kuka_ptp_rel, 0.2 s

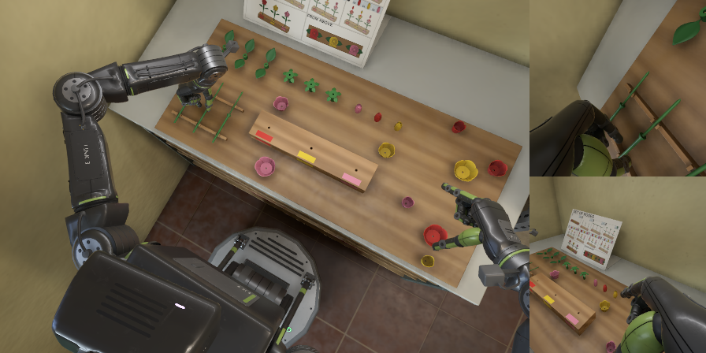R joints 82 88 -65 107 122 -62 8, 420 -318 277, -9 53 -84, 95 30 8, 72, tips 15 -12 123, 16 105 124, 6 44 74, -10 40 66, -22 39 60. L joints 100 45 -118 87 88 -99 121, 451 343 65, -34 -19 -92, 0 -98 20, 9, tips 15 -29 124, 16 -63 125, 6 -44 75, -10 -40 66, -21 -39 59. Torso joints 380. Base. Camera 232 -142 1017, 12 22 -97, 49 -86 -14

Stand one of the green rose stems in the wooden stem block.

R: PTP_REL {A1 0.00, A2 0.10, A3 -0.01, A4 0.15, A5 0.01, A6 0.05, A7 0.05}
R: GRIP(71.7)
L: PTP_REL {A1 -0.09, A2 0.15, A3 -0.05, A4 -0.06, A5 -0.14, A6 0.12, A7 -0.17}
L: GRIP(9.5)
